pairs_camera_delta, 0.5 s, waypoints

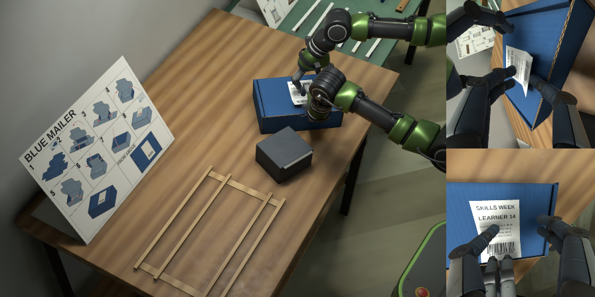R 273 -190 1919, 15 54 83, 96 -27 -1, 62, tips 0 -45 145, 12 34 146, -12 35 147. L 245 -143 1873, -11 -23 97, 8 97 24, 20, tips 0 21 146, 12 -16 146, -12 -16 147. Base. Camera 1444, 0 -65 -76

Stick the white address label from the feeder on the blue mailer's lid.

R: position x=+7 y=+8 z=+15 rotation rx=+0.8 ry=+2.6 rz=-1.5 grip=+3 thumb thumb_x=+0 thumb_y=-2 thumb_z=+2 index index_x=+0 index_y=+0 index_z=+0 middle middle_x=+0 middle_y=+0 middle_z=-1 | L: position x=-22 y=+9 z=-12 rotation rx=-0.6 ry=+0.1 rz=-0.1 grip=-4 thumb thumb_x=+0 thumb_y=-5 thumb_z=-3 index index_x=+0 index_y=+0 index_z=+0 middle middle_x=+0 middle_y=+0 middle_z=+0 | base forward=+0 left=+0 turn_left=+0.0
